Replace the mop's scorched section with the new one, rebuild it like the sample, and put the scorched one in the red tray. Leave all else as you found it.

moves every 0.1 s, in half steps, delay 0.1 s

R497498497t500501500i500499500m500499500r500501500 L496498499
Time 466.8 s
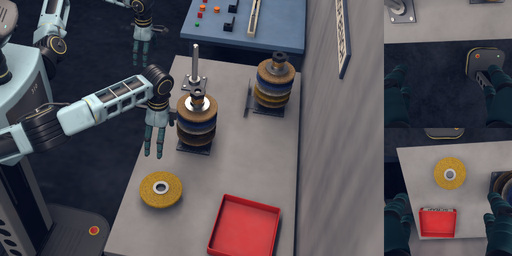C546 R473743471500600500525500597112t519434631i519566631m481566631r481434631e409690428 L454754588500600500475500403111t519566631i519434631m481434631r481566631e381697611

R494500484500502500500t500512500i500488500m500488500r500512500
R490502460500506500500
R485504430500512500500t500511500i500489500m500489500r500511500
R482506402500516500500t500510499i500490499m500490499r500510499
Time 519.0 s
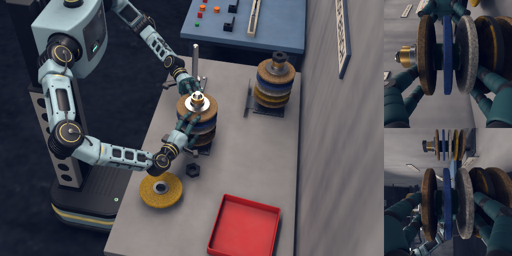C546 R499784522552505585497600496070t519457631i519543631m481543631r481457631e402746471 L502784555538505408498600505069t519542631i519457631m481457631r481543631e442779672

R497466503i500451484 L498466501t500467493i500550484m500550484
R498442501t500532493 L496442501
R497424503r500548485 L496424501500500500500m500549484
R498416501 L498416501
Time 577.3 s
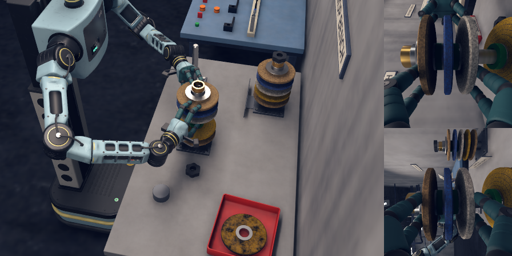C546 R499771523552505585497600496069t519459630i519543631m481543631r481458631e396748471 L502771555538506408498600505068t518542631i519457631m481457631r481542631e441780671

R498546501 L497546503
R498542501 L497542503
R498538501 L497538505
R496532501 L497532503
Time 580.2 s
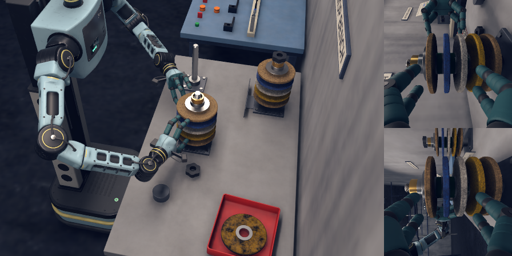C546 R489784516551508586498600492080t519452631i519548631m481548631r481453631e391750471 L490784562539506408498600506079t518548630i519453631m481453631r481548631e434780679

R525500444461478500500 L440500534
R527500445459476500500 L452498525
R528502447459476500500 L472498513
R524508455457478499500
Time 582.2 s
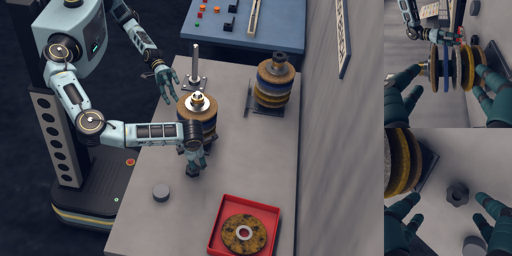C546 R499800498502595531541528413080t519452631i519548631m481548631r481453631e421740477 L480784568538505408498600505079t519548631i519453631m481453631r481548631e423779686

R502522509459478498500
R500520506461480498500
R500516506467482500500
R501510504477488500500
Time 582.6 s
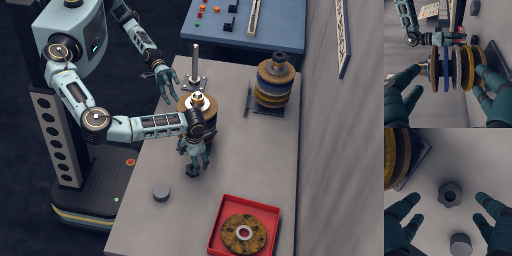C546 R499804499500600507553506415080t519452631i519548631m481548631r481453631e425739479 L480784568538505408498600505079t519548631i519453631m481453631r481548631e423779686

hold
R499500502496498499500
hold
hold
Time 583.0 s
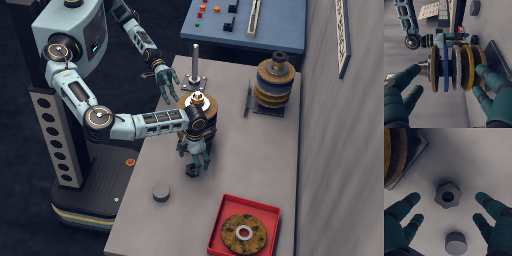C546 R500805499500600500556500417080t519452631i519548631m481548631r481453631e426739480 L480784568538505408498600505079t519548631i519453631m481453631r481548631e423779686

hold
hold
L499500502
R497498503 L499500504
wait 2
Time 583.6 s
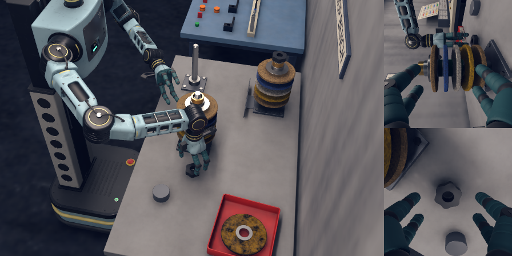C546 R500805499500600500556500417080t519452631i519548631m481548631r481453631e426739480 L480784568538505408498600505079t519548631i519453631m481453631r481548631e423779686

hold
R499518502t500505500i500494500m500494500r500506500
R500536500t500511500i500488500m500488500r500512500
R498548499i500488500m500488500
R498546499t500502500i500495500m500495500r500504500
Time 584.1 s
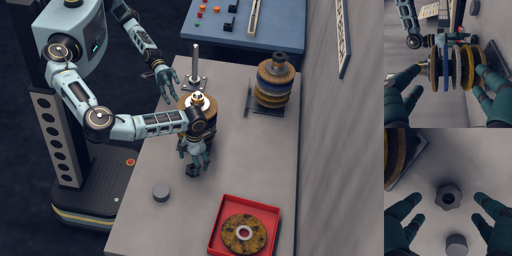C546 R500808499500600500556500417071t519456632i519544631m481544631r481457631e426740481 L480784568538505408498600505079t519548631i519453631m481453631r481548631e423779687

R498544501t500513498i500479497m500480497r500520497
R498538501t500505499i500493499m500493499r500507499
R498526501t500517497i500476495m500476495r500524495
Rt500497501i500507501m500507501r500493501
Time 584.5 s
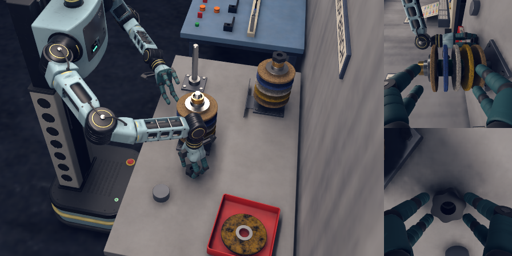C546 R500816499500600500556500417044t519468631i519528630m481529630r481471630e427744482 L480784568538506408498600505079t519548631i519453631m481453631r481548631e423779686

Ri500509501m500509501r500491501
Rt500493501i500511501m500512501r500490501
Ri500507501m500507501r500494501
Rt500507500i500494500m500494500r500506500
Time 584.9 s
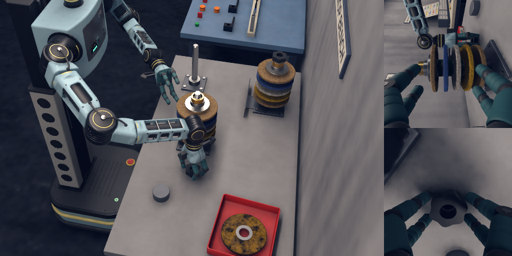C546 R500818499500600500556500417053t519466631i519535631m481534631r481465631e427744483 L480784568538506408498600505079t519548631i519453631m481453631r481548631e423779687

Rt500512500i500488500m500488500r500512500
Rt500512500
Rt500506500i500495500m500495500r500505500
Rt500502499
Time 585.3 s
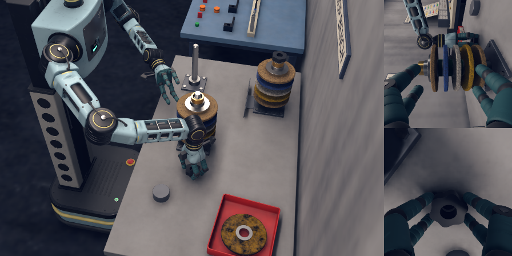C546 R500818499500600500556500417040t519473632i519529631m481529631r481472631e427744483 L480784568538505408498600505079t519548631i519453631m481453631r481548631e423779687

Rt500513495i500480494m500480494r500519494
R498496499500498500500t500524490i500464485m500464485r500535485
R498476501500492500500t499531485i500454475m500454475r500544475
R498450501500486500500t499530487r500542477
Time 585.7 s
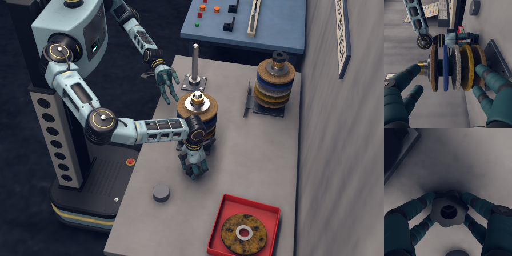C546 R500817499500600500557500418035t520476630i519527631m481528631r481475631e427744483 L480784568538506408498600505079t519548631i519453631m481453631r481548631e423779687

R499414502500476500500t499528488
R498388501500466500500
R498370501500460500500
R498364501500458500500
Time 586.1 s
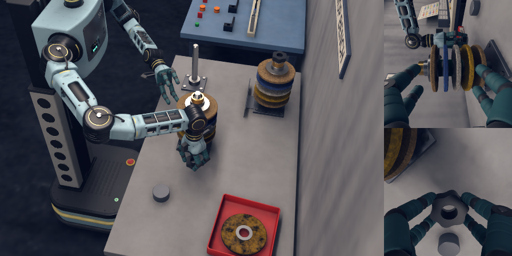C546 R500802499500600500569500428034t520477630i519527631m481527631r481475630e426739480 L480784568538505408498600505079t519548631i519453631m481453631r481548631e423779687

R499364502499458502500e506444493
R499364502499458502500
R499362502499458502500
R497364503499456502500
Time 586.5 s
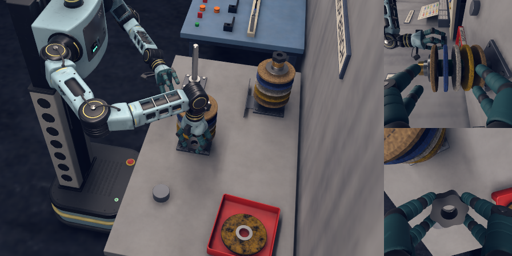C546 R500779499501600500585499447034t520477630i519527631m481527631r481475630e426730478 L480784568538505408498600505079t519548631i519453631m481453631r481548631e423779687

R497374510499456502500
R500386523499454502500
R503406544499454502500
R505424569500452500500e532456529
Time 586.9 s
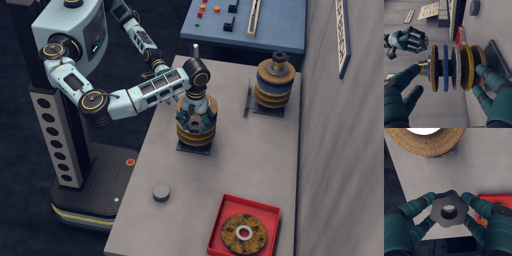C546 R500757501500600500596500472034t520477630i519527631m481527631r481475630e428722479 L480784568538505408498600505079t519548631i519453631m481453631r481548631e423779686

R505450592500454500500e535460534
R507470609500454500500e536466538
R506486621500454500500e542472546
R507496624500454500500e546480553
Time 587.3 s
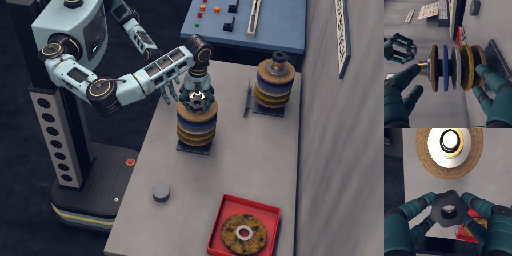C546 R501749517500600500600500501034t520477630i519527631m481527631r481475630e434715484 L480784568538505408498600505079t519548631i519453631m481453631r481548631e423779686

R507500609500458500500
R504502590502464501500
R501508560502478501500
R499514535
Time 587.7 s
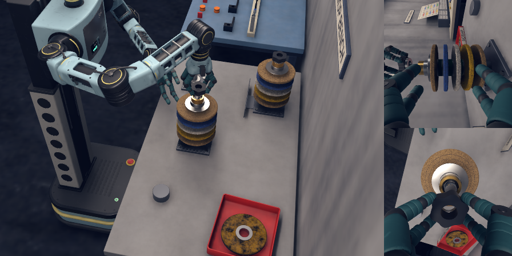C546 R503749536500600499597500525034t520477630i519527631m481527631r481475630e441713493 L480784568538505408498600505079t519548631i519453631m481453631r481548631e423779686

R498512514
hold
R498500501
hold
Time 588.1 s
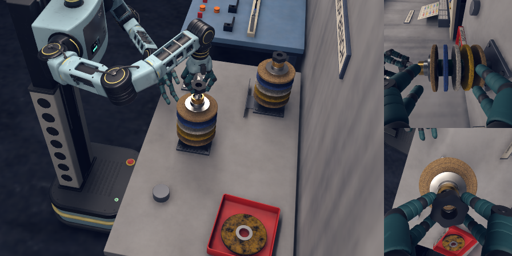C546 R503751539500600500596500527034t520477630i519527631m481527631r481475630e443713495 L480784568538505408498600505079t519548631i519453631m481453631r481548631e423779686

R498498501500498500500
hold
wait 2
R498502499
R498504499
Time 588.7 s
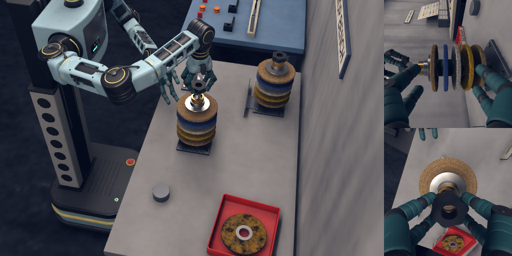C546 R503751539499600500596501528034t520477630i519527631m481527631r481475630e443713495 L480784568538505408498600505079t519548631i519453631m481453631r481548631e423779687

R498508499
R498510499
R496512499
R496512501t499527489i501455475m501455475r501541479
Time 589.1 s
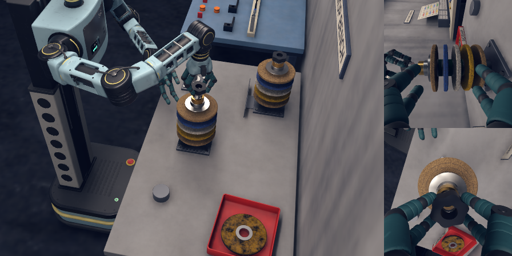C546 R503753539499600500596500528034t520477630i519527631m481527631r481475630e443714495 L480784568538505408498600505079t519548631i519453631m481453631r481548631e423779687

R496512501
R498508501
Ri501456475m501456475r501541478
Ri501457475m501457475r501542477
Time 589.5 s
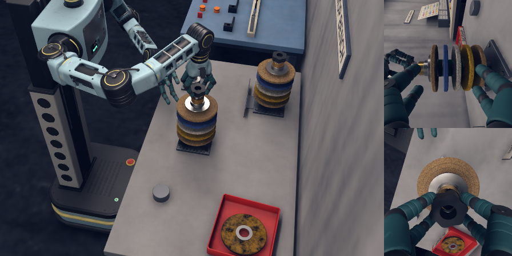C546 R503755539500600500596500528034t520476630i519526631m481526631r481474631e442715494 L480784568538505408498600505079t519548631i519453631m481453631r481548631e423779687

Ri501457476m501457476r501542477
hold
R498498501500500500500
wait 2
Ri501457476m501457476r501542477
R499500502500502500500t499526490i501461479m501460479r501539480
R499500502500534500500t499512497i501480494m501480494r501519494
R499502502500578500500t500501500i500499500m500499500r500501500
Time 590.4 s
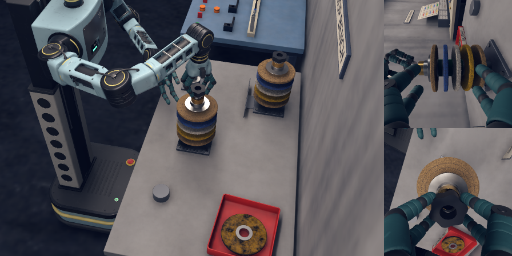C546 R503755539500600500596500527034t520476630i519526631m481526631r481474631e442715494 L480784568538505408498600505079t519548631i519453631m481453631r481548631e423779686

R499502502502616501500t500501500i500499500m500499500r500501500
R500502500502632501500i500499500m500499500
R498502499500636500500t499500500i500501500m500501500r500499500
R498502499500636500500t498503500i500494499m500494499r500506499
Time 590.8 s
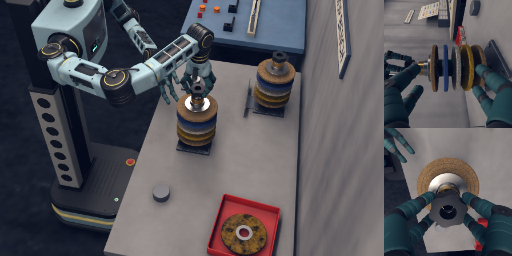C546 R503755539500600500592500461038t520474631i519528631m481528631r481472631e442715494 L480784568538505408498600505079t519548631i519453631m481453631r481548631e423779686

R498502501500636500500t499508498i500487497m500487497r500513497
R498502499500636500500t499513496i500479494m500479494r500520494
R498502499500636500500t500514496i500478494m500478494r500521494
R498502499500638500500t499512497i500481495m500480495r500519495
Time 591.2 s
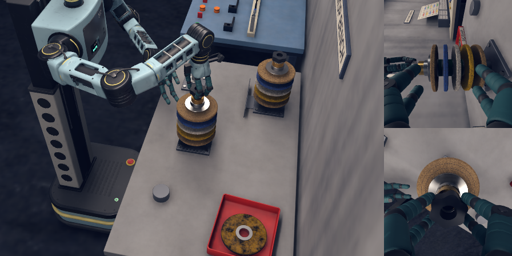C546 R503755539500600500534500406036t519475630i519527631m481528631r481473631e442715494 L480784568538505408498600505079t519548631i519453631m481453631r481548631e423779687

R498502501500638500500t499510497i500482495m500482495r500517495e498492499
R498502501500636500500t499509498i500484496m500484496r500516496
R498502501500636500500i500485496m500485496r500514496
R498502501500636500500
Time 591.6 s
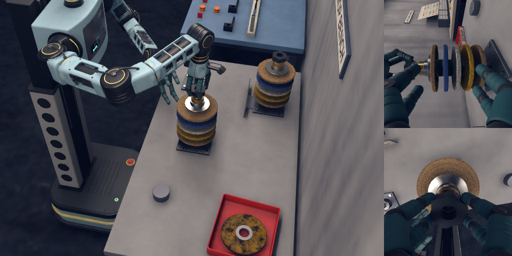C546 R503755539500600500453500412036t519474630i519527631m481528631r481473631e442714494 L480784568538505408498600505079t519548631i519453631m481453631r481548631e423779687

R498502501500636500500t500509498
R498502501500636500500
R498502501500636500500
R498502501500636500500
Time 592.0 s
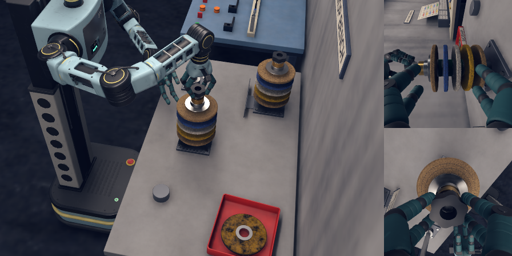C546 R503755539500600500403500475036t519474630i519527631m481528631r481473631e442713494 L480784568538505408498600505079t519548631i519453631m481453631r481548631e423779687

R498502501500636500500
R498502501500636500500
R498502501500636500500
R499502502500636500500
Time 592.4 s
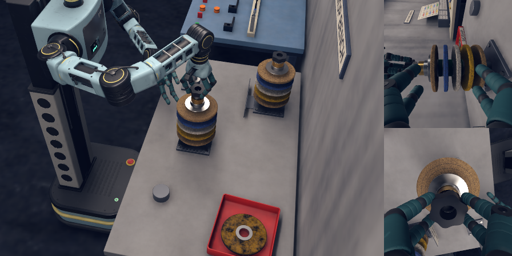C546 R503755539500600500416500555036t519474630i519527631m481527631r481473631e442713494 L480784568538505408498600505079t519548631i519453631m481453631r481548631e423779687

R499502502500636500500e503490505
R499502502500636500500
R499502502500638500500
R499502502500636500500
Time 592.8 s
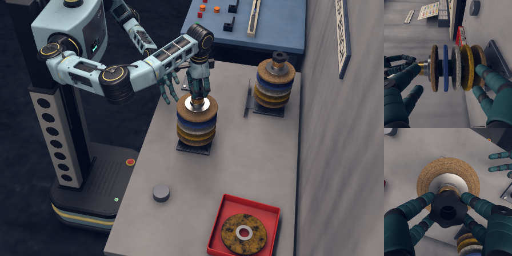C546 R503756539500600500484500599036t520474630i519527631m481527631r481473631e442712494 L480784568538505408498600505079t519548631i519453631m481453631r481548631e423779687

R499500502500604500500
R499500502500558500500
Ri499485496m499485496r499516496
hold
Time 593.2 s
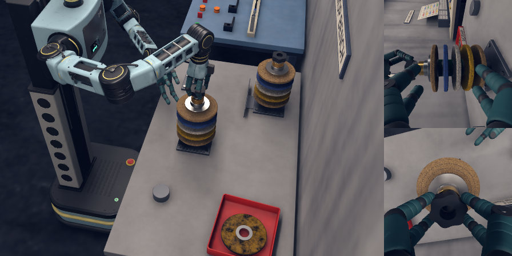C546 R503756539500600500540500592036t520474631i519527631m481527631r481473631e442711494 L480784568538505408498600505079t519548631i519453631m481453631r481548631e423779687

hold
Rt499509498i499486497m499486497r499514497
Rt500504499i500494499m500494499r500506499
Rt500499500i500501500m500501500r500499500
R500500500500492500500t500497500i500503500m500503500r500498500
R500500500500454500500t500496500i500505500m500505500r500496500
R498500499500410500500t499494500i500506500m500506500r500495500
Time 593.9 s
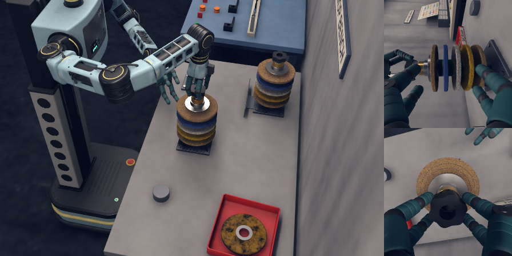C546 R503756539500600500537500593041t520472631i519529631m481529631r481470631e442711494 L480784568538505408498600505079t519548631i519453631m481453631r481548631e423779687

R498500499500378500500t499494500i500506500r500495500
R498500501500366500500i500503500r500497500
R498500501500364500500t500499500r500499500
R496500501500364500500
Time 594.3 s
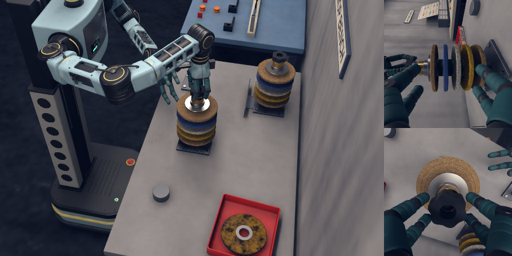C546 R503756539500600500467500594052t519465631i519534631m481534631r481466631e442712494 L480784568538505408498600505079t519548631i519453631m481453631r481548631e423779687

R496498499500366500500
R498498499501366498500
R498498499501364498500
R498500501500364500500
